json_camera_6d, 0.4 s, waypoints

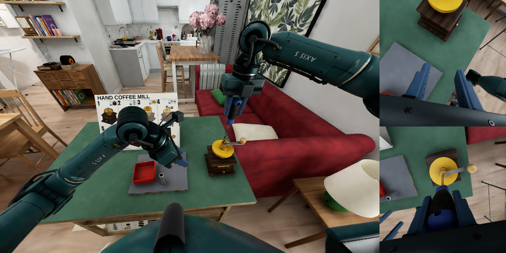R 147 -51 432, -2 75 66, 100 -4 8, 33. L -26 104 422, 46 52 72, 43 58 -69, 40. Base. Head -6 40. Camera 1406, 0 -77 -64
{"right": {"position": [0.147, -0.051, 0.432], "rotation": [-0.084, -0.658, 0.749, 0.996, -0.038, 0.078], "gripper": 0.033}, "left": {"position": [-0.026, 0.104, 0.422], "rotation": [0.777, -0.628, -0.039, 0.432, 0.577, -0.693], "gripper": 0.040}, "base": [0.000, 0.000, 0.000], "head": [-0.107, 0.700]}

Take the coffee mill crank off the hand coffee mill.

{"right": {"position": [0.147, -0.051, 0.432], "rotation": [0.738, -0.431, 0.520, 0.675, 0.494, -0.549], "gripper": 0.000}, "left": {"position": [-0.026, 0.104, 0.423], "rotation": [0.777, -0.628, -0.038, 0.432, 0.577, -0.694], "gripper": 0.040}, "base": [0.000, 0.000, 0.000], "head": [-0.110, 0.699]}
